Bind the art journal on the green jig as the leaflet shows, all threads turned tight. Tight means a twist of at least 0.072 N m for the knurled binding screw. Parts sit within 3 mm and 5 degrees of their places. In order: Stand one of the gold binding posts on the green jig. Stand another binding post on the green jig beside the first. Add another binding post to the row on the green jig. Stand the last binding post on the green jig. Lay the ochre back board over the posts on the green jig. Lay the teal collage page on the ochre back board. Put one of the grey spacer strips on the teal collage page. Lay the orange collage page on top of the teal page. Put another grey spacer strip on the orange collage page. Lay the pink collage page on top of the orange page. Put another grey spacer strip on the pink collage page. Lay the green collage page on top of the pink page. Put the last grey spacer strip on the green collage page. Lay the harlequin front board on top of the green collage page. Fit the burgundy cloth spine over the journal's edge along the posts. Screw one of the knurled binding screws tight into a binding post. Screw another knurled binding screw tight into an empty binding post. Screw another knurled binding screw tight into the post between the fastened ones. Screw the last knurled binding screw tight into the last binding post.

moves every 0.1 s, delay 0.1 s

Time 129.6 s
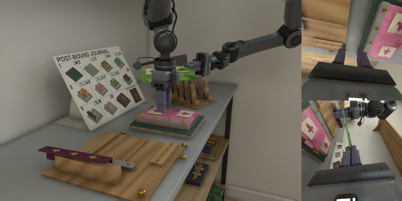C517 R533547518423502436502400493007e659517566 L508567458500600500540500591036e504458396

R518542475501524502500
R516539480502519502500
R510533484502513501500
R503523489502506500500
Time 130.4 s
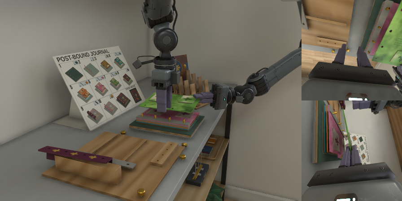C517 R540571504404499471503400494007e667523534 L508566456500600500540500591036e505458393

hold
R500499500
hold
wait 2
R498502496
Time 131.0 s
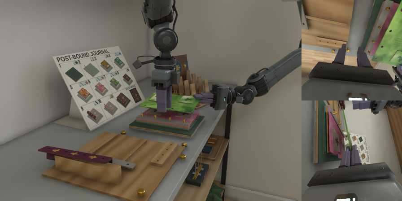C517 R540572503404498471504400494007e667523533 L508566456500600500540500591036e505458393

R496505492
R494507489501501500500
R494509489
R496507492
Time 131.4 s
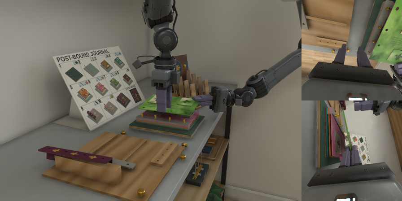C517 R538574500404499472503400493007e664524531 L508566456500600500540500591036e505458393

R498505497
hold
hold
hold
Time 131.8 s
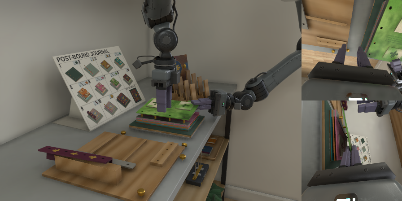C517 R537576498404499472503400493007e662525530 L508566456500600500540500591036e505458393

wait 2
R500501500
R500503501
R499503500
R499502500
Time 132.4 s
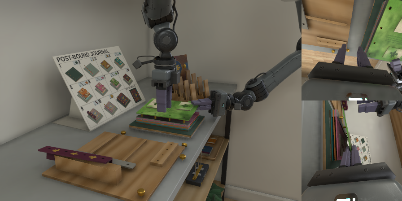C517 R537577498404499472503400493007e662525530 L508566456500600500540500591036e505458393

hold
R500501499
R501501500
hold
